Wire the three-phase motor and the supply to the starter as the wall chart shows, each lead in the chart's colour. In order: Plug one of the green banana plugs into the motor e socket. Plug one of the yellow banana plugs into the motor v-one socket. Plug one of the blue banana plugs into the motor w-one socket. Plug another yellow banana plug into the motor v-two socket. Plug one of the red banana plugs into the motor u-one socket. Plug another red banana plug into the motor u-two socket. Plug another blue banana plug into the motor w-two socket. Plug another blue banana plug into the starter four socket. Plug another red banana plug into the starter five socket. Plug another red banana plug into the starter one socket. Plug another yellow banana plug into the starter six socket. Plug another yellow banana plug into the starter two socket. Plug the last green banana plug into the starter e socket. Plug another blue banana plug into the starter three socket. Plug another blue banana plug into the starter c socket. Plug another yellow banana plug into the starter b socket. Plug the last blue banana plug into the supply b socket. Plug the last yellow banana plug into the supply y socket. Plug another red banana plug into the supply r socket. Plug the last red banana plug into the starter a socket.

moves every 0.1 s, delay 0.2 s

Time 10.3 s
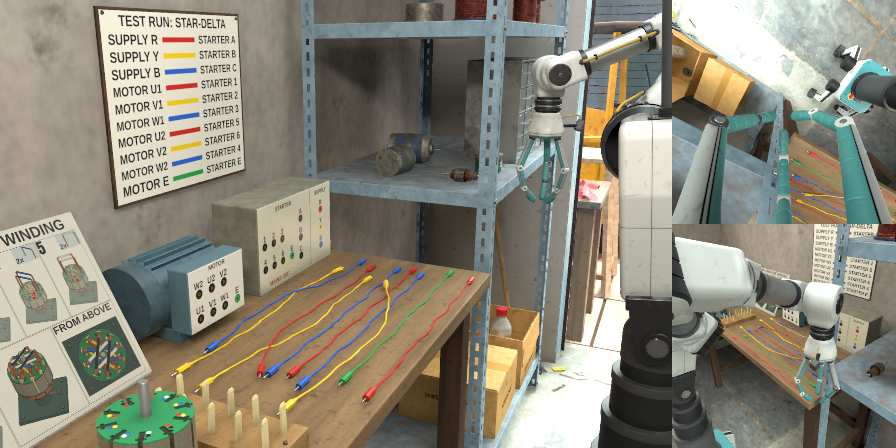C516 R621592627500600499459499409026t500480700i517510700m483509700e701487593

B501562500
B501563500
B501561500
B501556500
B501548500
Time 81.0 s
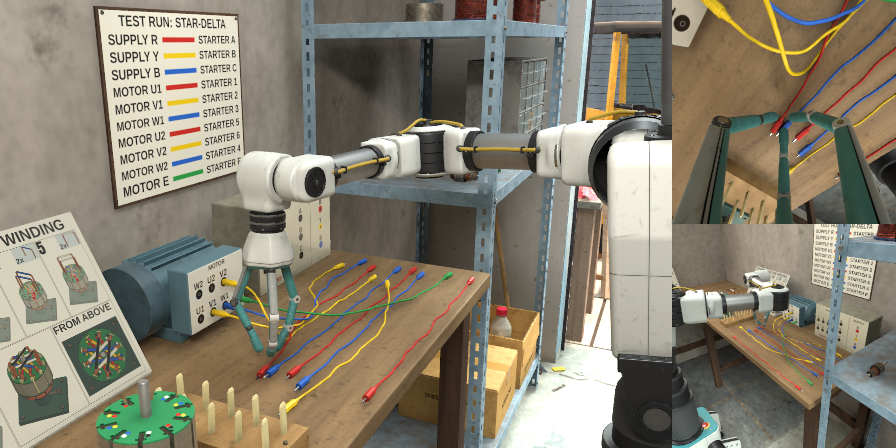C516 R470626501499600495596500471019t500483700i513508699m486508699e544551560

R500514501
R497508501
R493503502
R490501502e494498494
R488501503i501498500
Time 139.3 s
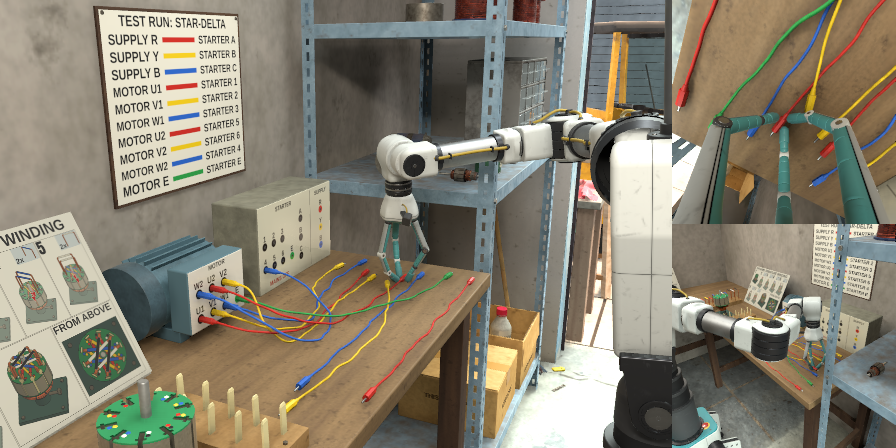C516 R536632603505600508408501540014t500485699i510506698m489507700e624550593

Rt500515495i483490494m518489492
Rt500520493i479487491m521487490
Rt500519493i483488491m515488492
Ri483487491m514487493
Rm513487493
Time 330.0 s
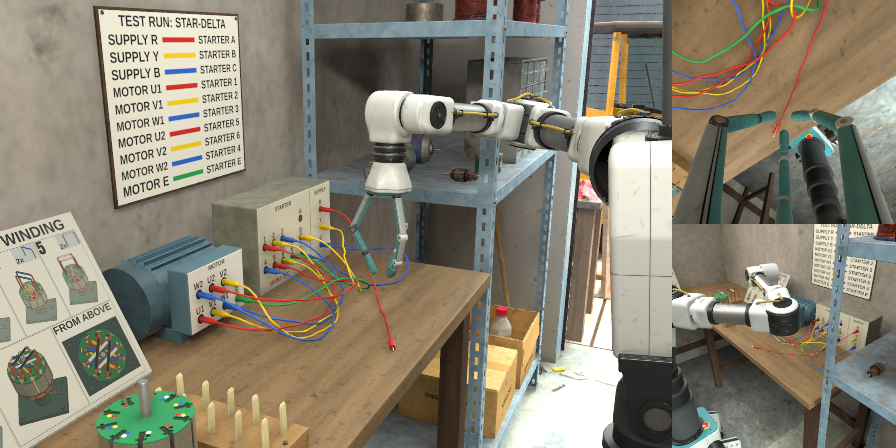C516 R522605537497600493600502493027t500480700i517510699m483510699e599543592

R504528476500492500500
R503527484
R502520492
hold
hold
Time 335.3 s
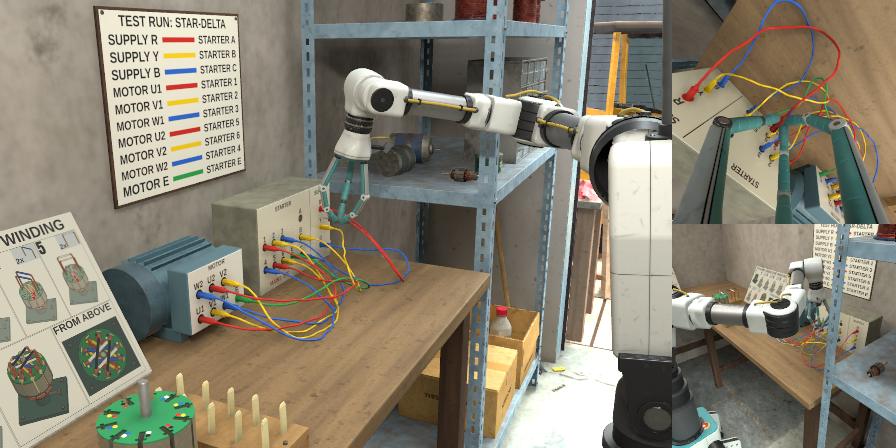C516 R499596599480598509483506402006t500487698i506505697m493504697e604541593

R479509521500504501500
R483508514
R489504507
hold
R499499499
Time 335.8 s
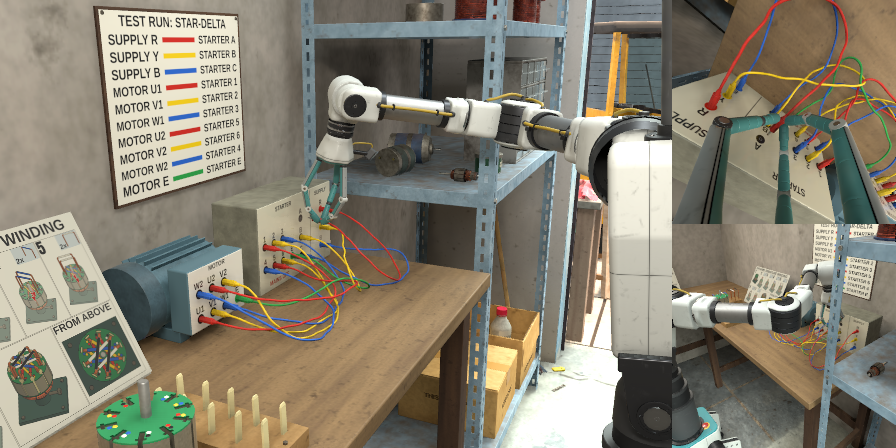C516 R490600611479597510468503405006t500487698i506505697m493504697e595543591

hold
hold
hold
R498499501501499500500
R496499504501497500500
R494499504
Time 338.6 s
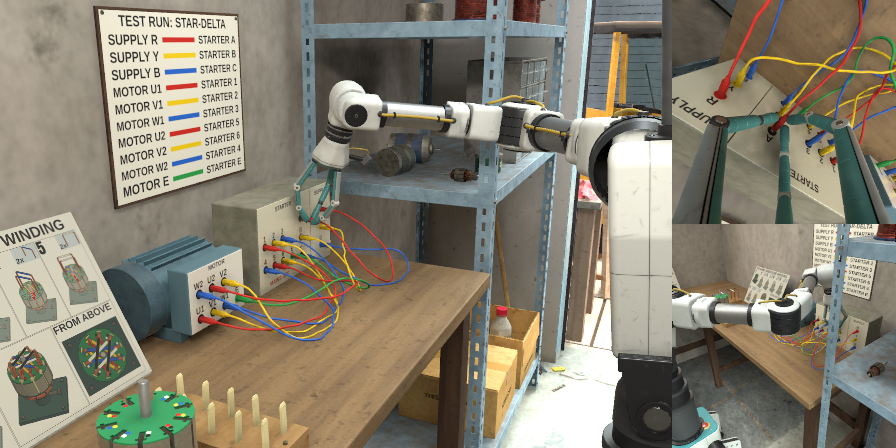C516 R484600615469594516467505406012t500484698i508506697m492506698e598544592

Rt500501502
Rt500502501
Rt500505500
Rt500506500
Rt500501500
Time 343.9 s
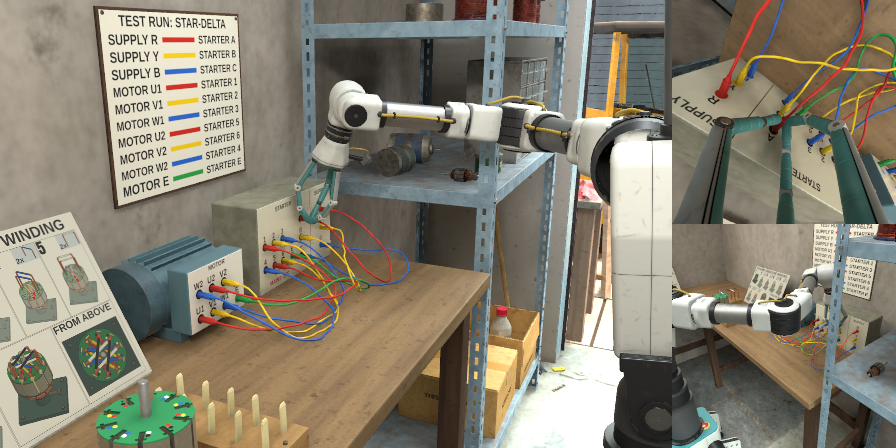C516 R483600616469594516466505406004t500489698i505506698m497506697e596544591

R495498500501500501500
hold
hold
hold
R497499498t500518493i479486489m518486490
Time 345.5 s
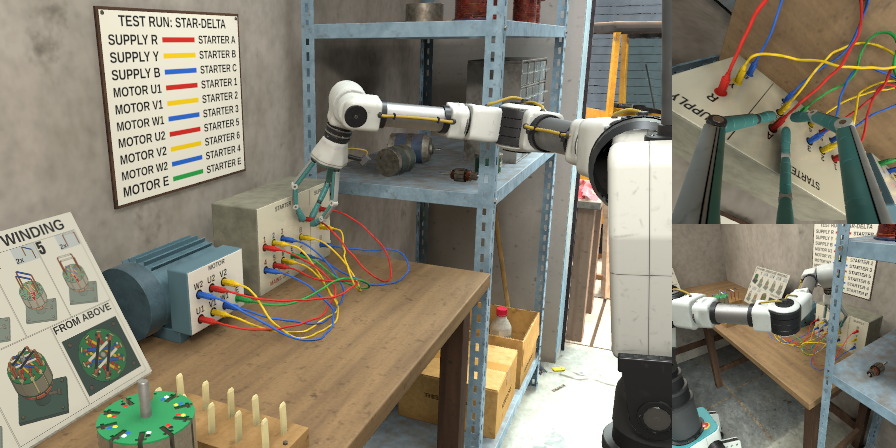C516 R483599615469593517466505406026t500477699i516510699m488510698e597544592

R531468470495500491500t500487500i513507500m474512499
R539470463494500490500t500494500m494504500e513486502
R545474457494500490500m505499500e518487502
R548479454494500490500m509496501e521490502
R548483452495500492500e525494502
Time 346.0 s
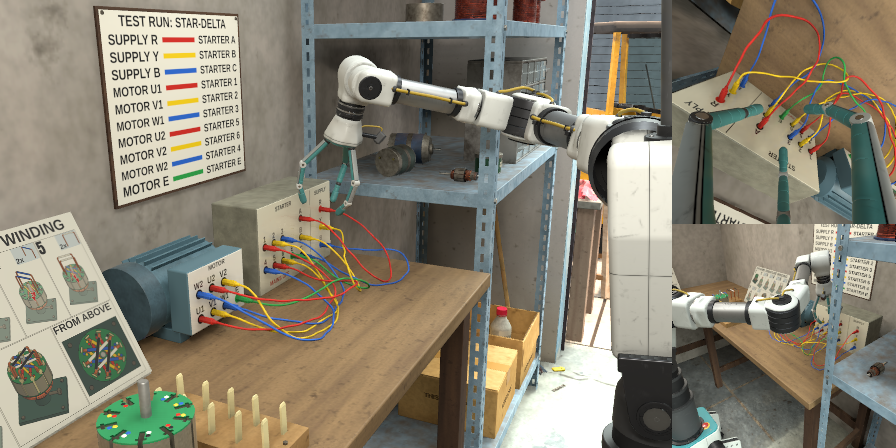C516 R496587604477597512467504406077t500457699i536521700m456524699e601540592

R549487452496500493500e529497502
R546490455e529497501
R542493458
R534494465
R526497473
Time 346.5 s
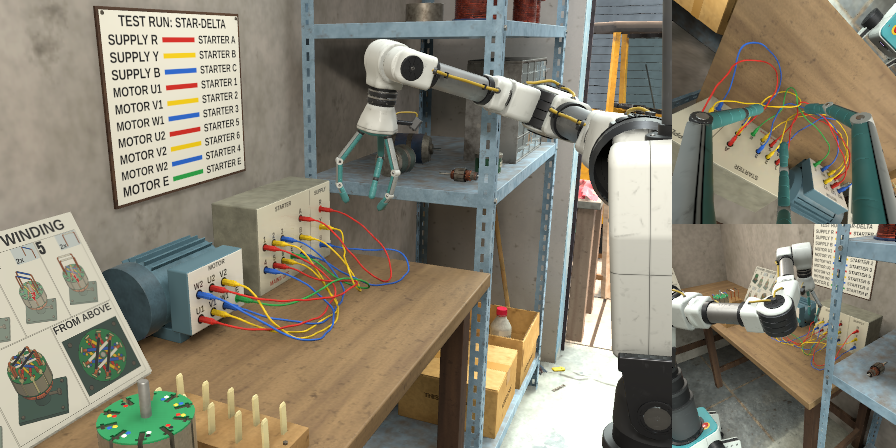C516 R517581585486599507467502406072t500458700i536521700m463521700e612537593

R516498483
R508498490
hold
hold
hold
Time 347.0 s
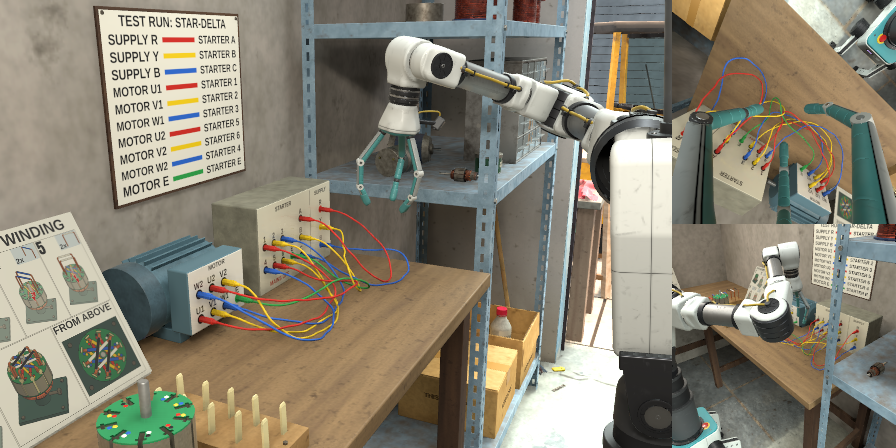C516 R526580576487599506467502406072t500458700i536521700m463521700e620536593

hold
hold
hold
hold
hold
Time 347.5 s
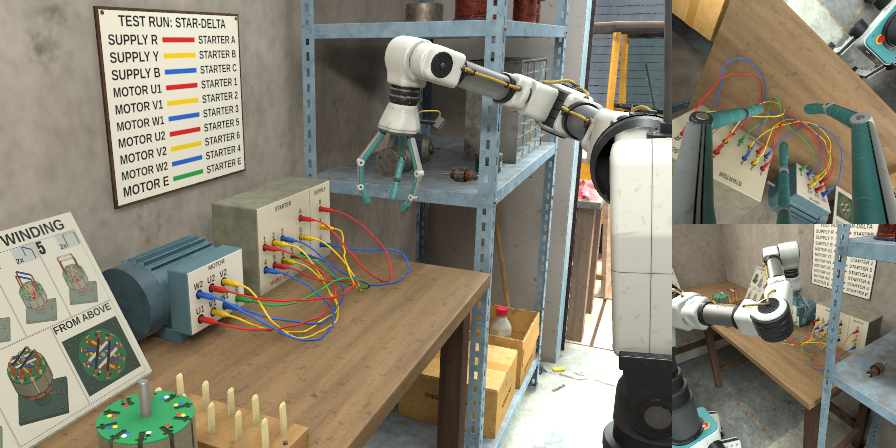C516 R526580576487599506467501406072t500458700i536521700m463521700e619536593

hold
hold
hold
hold
hold
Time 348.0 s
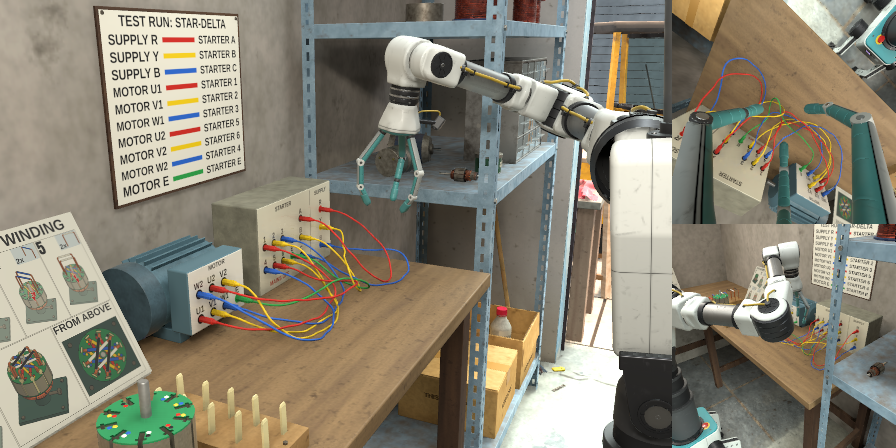C516 R526580576487599506467501406072t500458700i536521700m463521700e619536593

done
